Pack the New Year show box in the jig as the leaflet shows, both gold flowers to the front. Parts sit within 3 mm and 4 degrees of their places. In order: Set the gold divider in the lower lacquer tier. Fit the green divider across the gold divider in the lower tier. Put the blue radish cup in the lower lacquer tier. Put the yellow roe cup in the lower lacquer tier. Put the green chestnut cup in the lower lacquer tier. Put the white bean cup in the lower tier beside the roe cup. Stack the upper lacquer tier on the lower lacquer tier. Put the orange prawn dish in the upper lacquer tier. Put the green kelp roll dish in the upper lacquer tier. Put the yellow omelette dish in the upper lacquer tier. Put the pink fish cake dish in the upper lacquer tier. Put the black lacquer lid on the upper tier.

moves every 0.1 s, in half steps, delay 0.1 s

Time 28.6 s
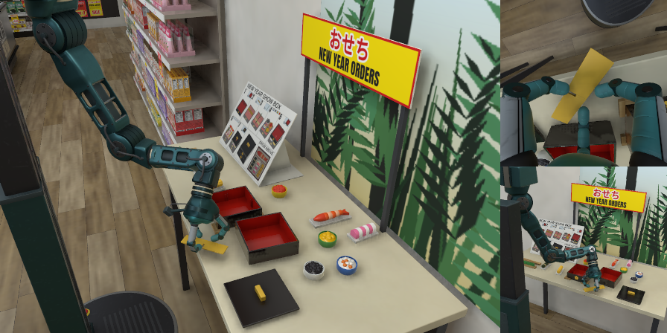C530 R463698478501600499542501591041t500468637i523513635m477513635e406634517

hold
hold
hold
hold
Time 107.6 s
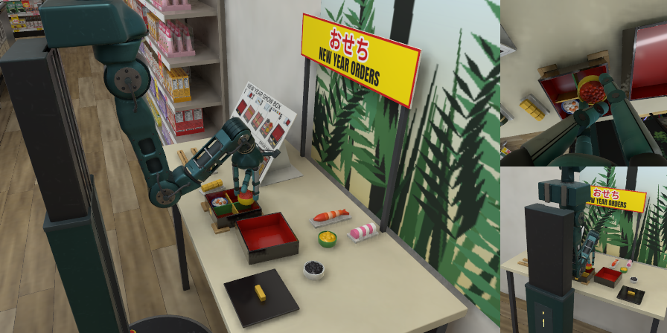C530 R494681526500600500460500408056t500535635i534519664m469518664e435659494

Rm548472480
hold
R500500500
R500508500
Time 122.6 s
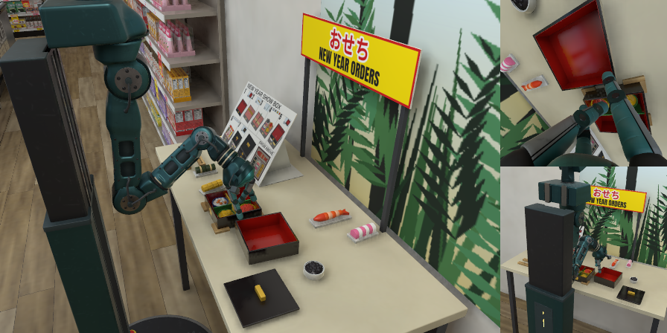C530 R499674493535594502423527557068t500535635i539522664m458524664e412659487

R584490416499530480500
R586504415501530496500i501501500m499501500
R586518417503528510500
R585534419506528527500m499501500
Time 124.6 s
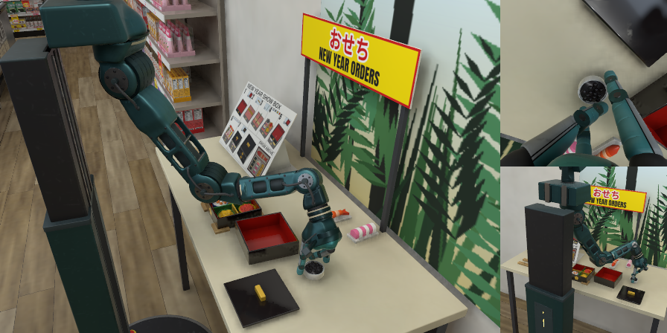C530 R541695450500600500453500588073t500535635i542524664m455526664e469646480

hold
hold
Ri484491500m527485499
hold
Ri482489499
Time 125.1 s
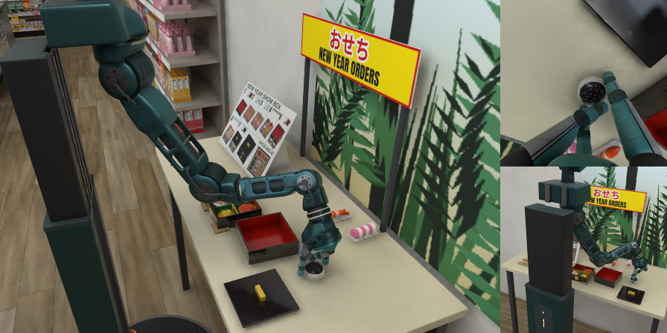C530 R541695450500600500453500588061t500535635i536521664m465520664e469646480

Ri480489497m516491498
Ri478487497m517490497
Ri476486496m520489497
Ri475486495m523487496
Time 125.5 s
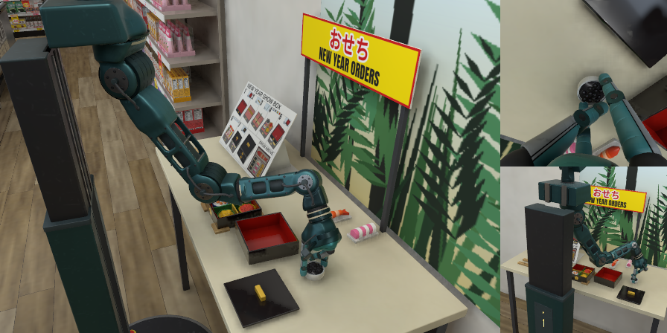C530 R541695450500600500453500588058t500535635i533519664m467519664e469646480

Ri473484494m525486495
Ri471483493m528484494
R500498500i470482492m530483493
R502480500i468481491m532482492
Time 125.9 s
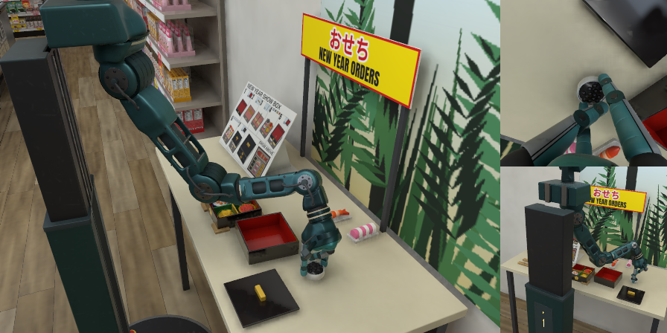C530 R541695450500600500453500588057t500535635i532519664m467519664e469646480

R500460502i466480490m534481491
R492444517500496500500i464479489m536479490
R481436534500492502500m538478488
R471432551500488502500i462478488m540477487
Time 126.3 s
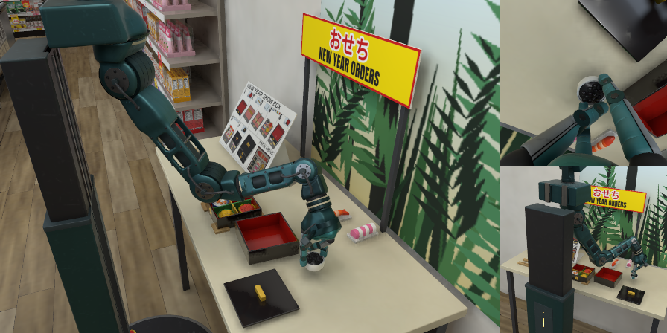C530 R540686452501600500451500587057t500535635i532519664m467519664e469646480

R464430562500486500500i460477487m541476486
R458438573500482500500i457475486m542475484
R453452583500480502500i455474484m544475483
R450472588500478502500i452472481m545474482
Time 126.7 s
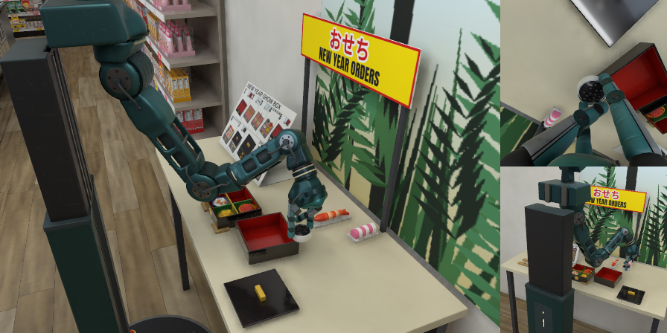C530 R532672466501600499441501581056t500535635i534519664m469518664e466649485

R447488592502478502500i449471480m546473481
R445498594502478502500i448470479
R445502594502478502500i447469478m549472479
R447504594500478502500i446469477
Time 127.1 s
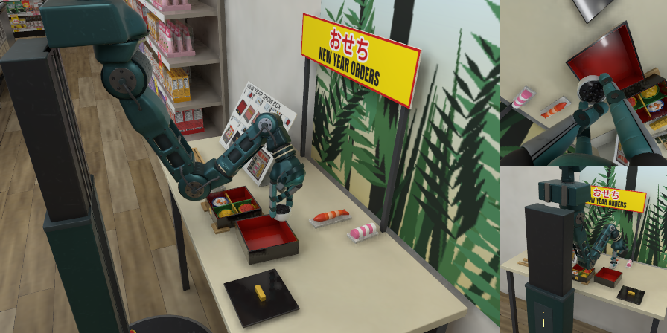C530 R521670486500600499429501570056t500535635i533519664m469518664e458653493

R447506594500478500500m550471479
R447512592502478500500m550471478
R448518590502478502500m550471479
R448524590502480502500m550471479
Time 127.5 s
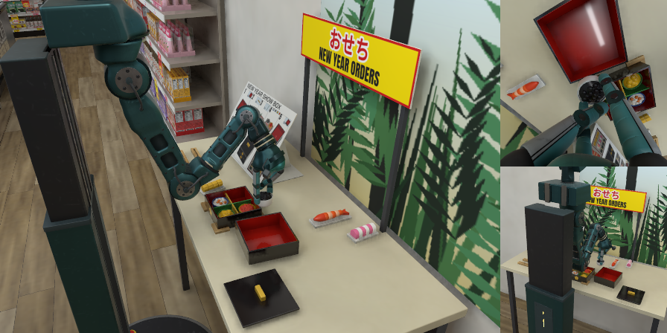C530 R509672506500600499418501557056t500535635i533519664m468518664e448656499

R450526590502482500500
R450528590502482500500
R450528586500484502500
R456526575500488502500
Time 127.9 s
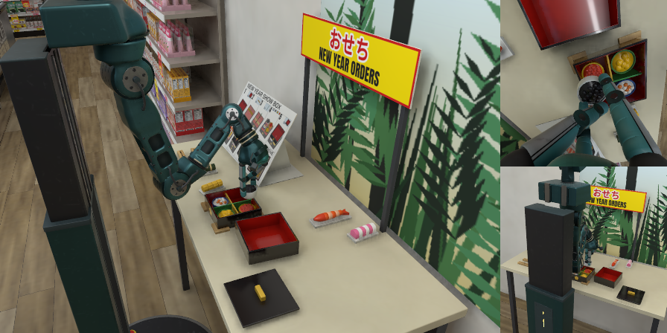C530 R496678528500600499410501544056t500535635i533519664m468518664e438658502

R466520562502492500500
R479512538
R492504513502498500500
hold
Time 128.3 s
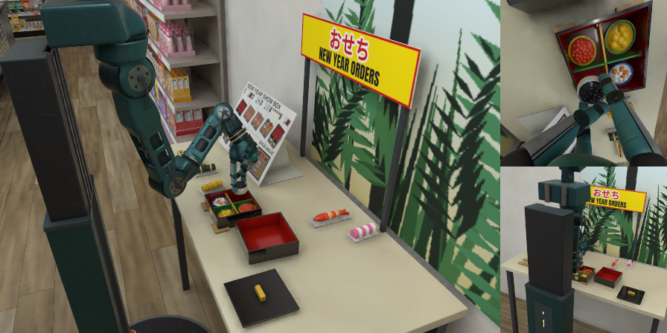C530 R491681537500600499409501541056t500535635i533519664m468518664e436658503

hold
hold
hold
R500508500500498500500
R500518500
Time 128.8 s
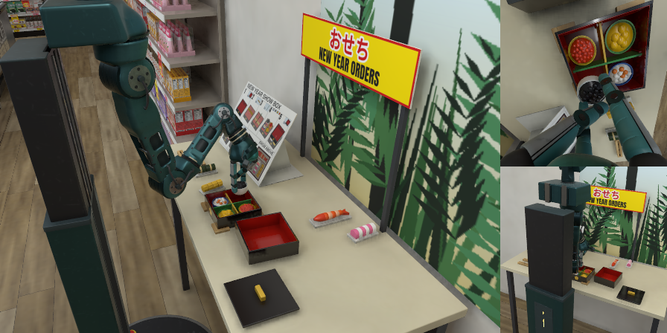C530 R491681537500600500408500540056t500535635i533519664m468518664e436658503

R500526500
R500530500
R498532500
R500530500
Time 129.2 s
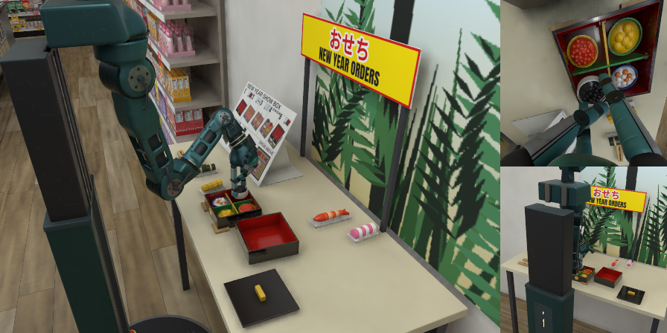C530 R491686537500600500408500540056t500535635i533519664m468518664e434659501

R500526500
R500522498
R500518500
R500514500
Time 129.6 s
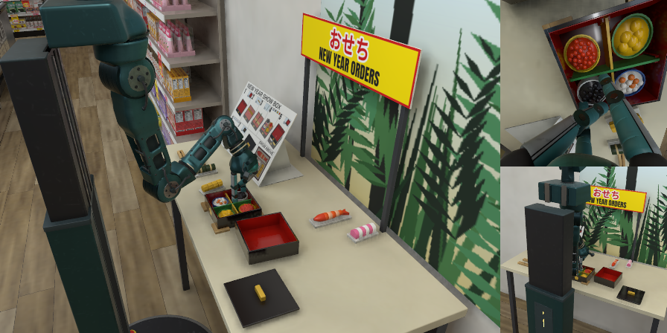C530 R491692536500600499408500540056t500535635i533519664m468518664e432659500

hold
R500502500
hold
hold
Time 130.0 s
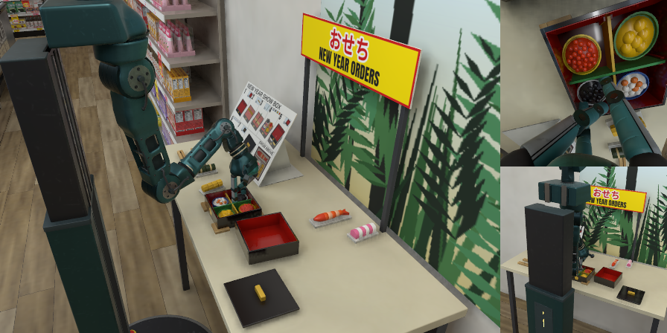C530 R491694536500600500408500540056t500535635i533519664m468518664e432659499

Ri477487496m522487496
Ri502501500m498501500
hold
Ri502501500m498501500
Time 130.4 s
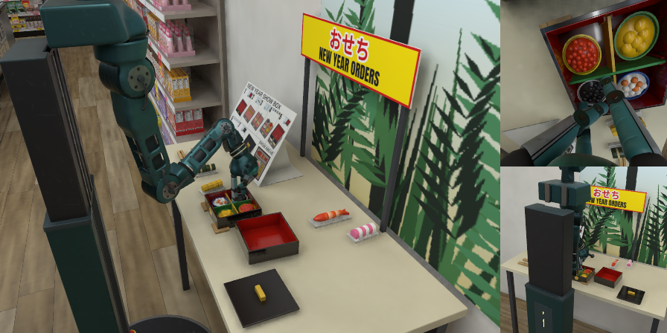C530 R491694536500600500408500540059t500535635i535520664m467519664e432659499

Ri502501500m498501500
Ri502501500m498501500
Ri502501500m498501500
Rm498501500
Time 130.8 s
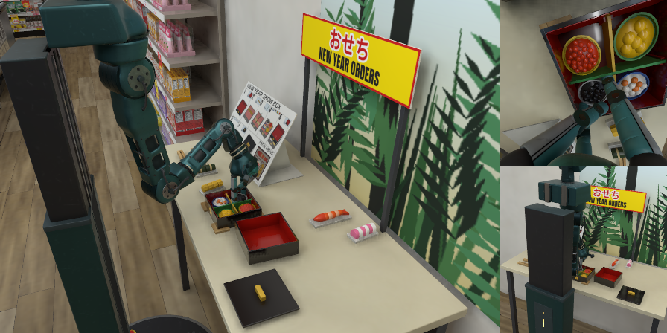C530 R491694536500600500408500540061t500535635i537521664m465520664e432659499

Ri502501500
hold
Rm498501500
hold
R500496500
R500478500m498501500
R500458500m498501500
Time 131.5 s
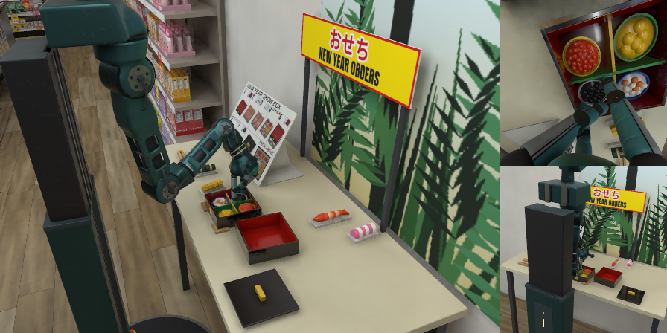C530 R491694537500600500408500540062t500535635i537521664m465520664e432659499

R500448500i502501500m498501500
R500448500i502501500m498501500
R500456500500500502500i501500500
R500468500
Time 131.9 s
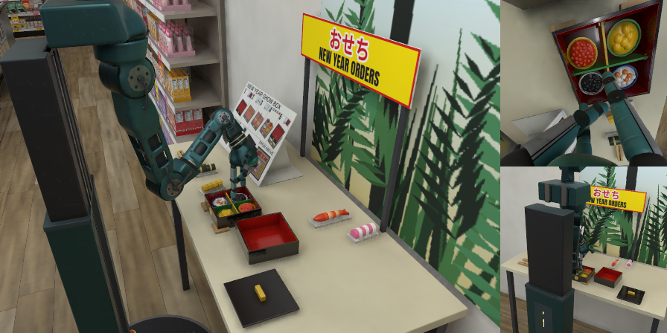C530 R491684537501600500408501540065t500535635i538522664m463522664e435659502

R500482500i501500500m499500500
hold
hold
hold
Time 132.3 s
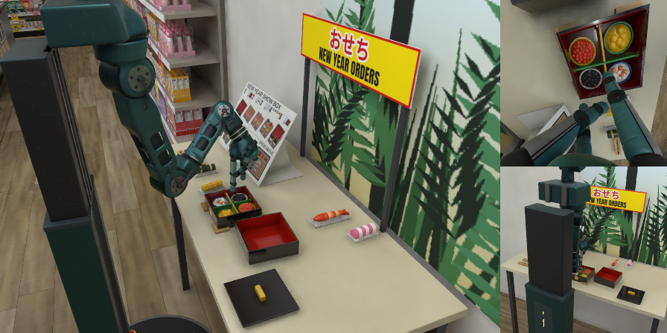C530 R491679537500600500408500540066t500535635i539523664m462522664e437658504

R526514499
R553528499
R563532498
R559530500
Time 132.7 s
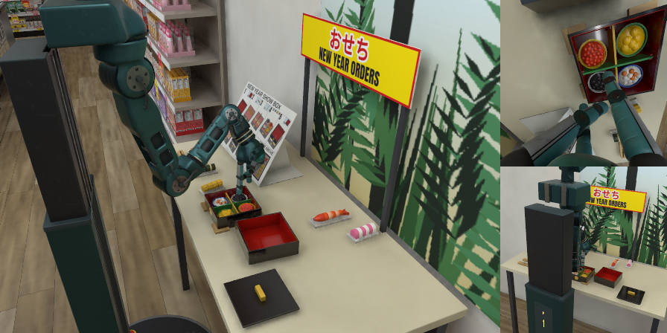C530 R500684536499600500408499540066t500535635i539523664m461522664e440657505

R536528499
R516526500
R504520499
R500512498
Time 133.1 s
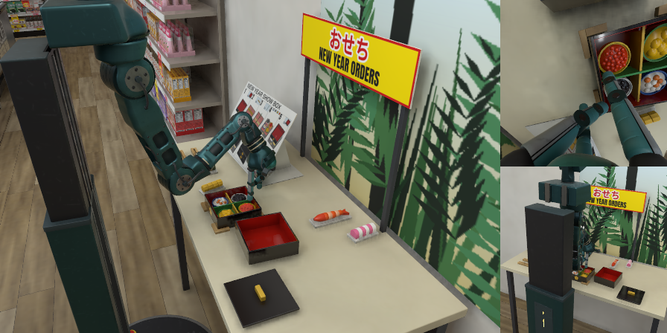C530 R505689536499600500408499540066t500535635i539523664m461522664e442657505

hold
R500502500
R500500498
R499500496
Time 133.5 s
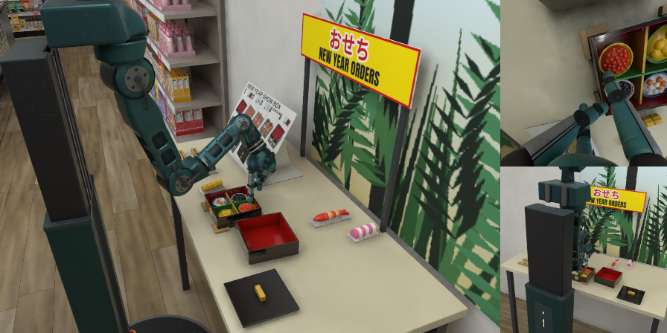C530 R505690536500600500408500540066t500535635i539523664m461522664e441657505

R497498494
R497500494
R497500494
R497500496
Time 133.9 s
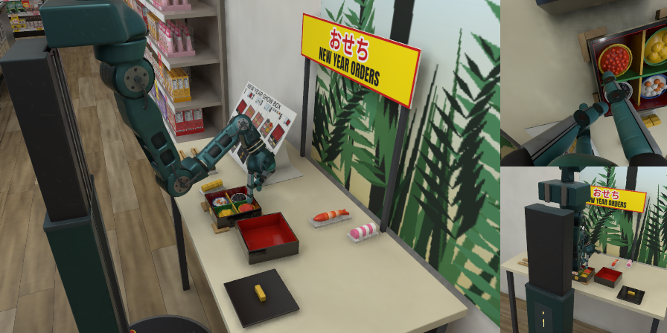C530 R505690535500600500408500540066t500535635i539523664m461522664e441657504

hold
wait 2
R500500498
R501500496
hold
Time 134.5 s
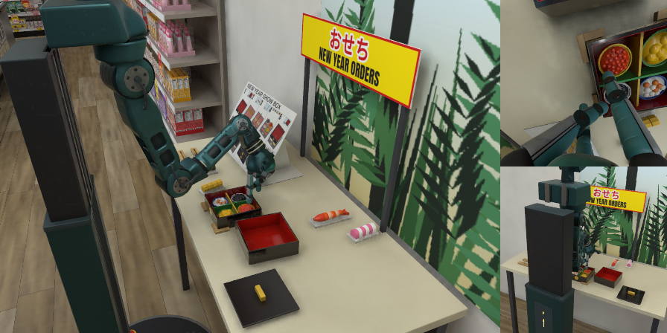C530 R504690534500600500408500540066t500535635i539523664m462522664e440657504

R502500498
hold
hold
R490486487
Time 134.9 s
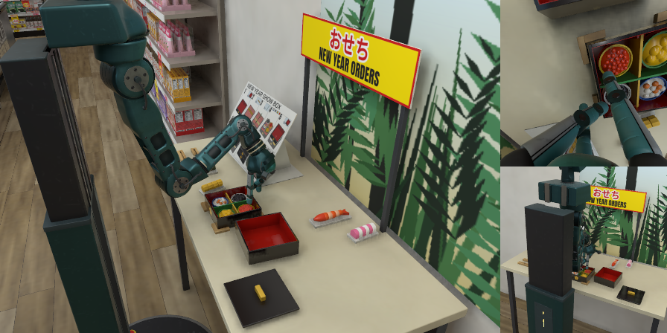C530 R505690534500600500408500540066t500535635i539523664m461522664e440657504

R479474473
R469480458
R461492444
R458498440
